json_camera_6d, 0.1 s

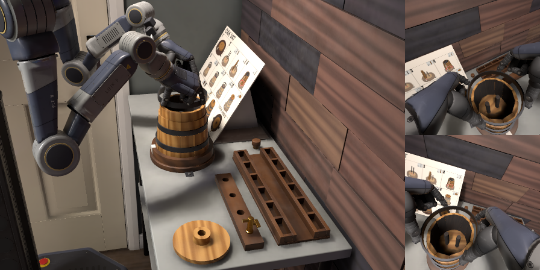R -51 -94 1172, -6 61 79, 99 -3 10, 66, tips 12 -8 124, 13 100 125, 6 45 63, -10 43 56, -22 42 51. L -62 -148 1264, 2 99 13, -99 3 -10, 65, tips 13 7 124, 13 -100 125, 6 -45 63, -10 -43 56, -22 -41 51. Base. Camera 703, 3 -87 -50
{"right": {"position": [-0.051, -0.094, 1.172], "rotation": [-0.084, -0.795, 0.601, 0.995, -0.032, 0.096], "gripper": 0.066, "thumb": [0.012, -0.008, 0.124], "index": [0.013, 0.100, 0.125], "middle": [0.006, 0.045, 0.063], "ring": [-0.010, 0.043, 0.056], "little": [-0.022, 0.042, 0.051]}, "left": {"position": [-0.062, -0.148, 1.264], "rotation": [0.100, 0.123, -0.987, -0.995, 0.031, -0.097], "gripper": 0.065, "thumb": [0.013, 0.007, 0.124], "index": [0.013, -0.100, 0.125], "middle": [0.006, -0.045, 0.063], "ring": [-0.010, -0.043, 0.056], "little": [-0.022, -0.041, 0.051]}, "base": [0.000, 0.000, 0.000]}

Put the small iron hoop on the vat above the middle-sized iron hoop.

{"right": {"position": [-0.052, -0.093, 1.176], "rotation": [-0.091, -0.795, 0.600, 0.994, -0.036, 0.104], "gripper": 0.051, "thumb": [0.019, 0.002, 0.127], "index": [0.016, 0.092, 0.127], "middle": [0.006, 0.045, 0.062], "ring": [-0.010, 0.043, 0.056], "little": [-0.021, 0.042, 0.051]}, "left": {"position": [-0.062, -0.143, 1.261], "rotation": [0.101, 0.115, -0.988, -0.995, 0.026, -0.099], "gripper": 0.050, "thumb": [0.018, -0.002, 0.127], "index": [0.015, -0.090, 0.127], "middle": [0.006, -0.044, 0.063], "ring": [-0.010, -0.043, 0.056], "little": [-0.022, -0.041, 0.050]}, "base": [0.000, 0.000, 0.000]}
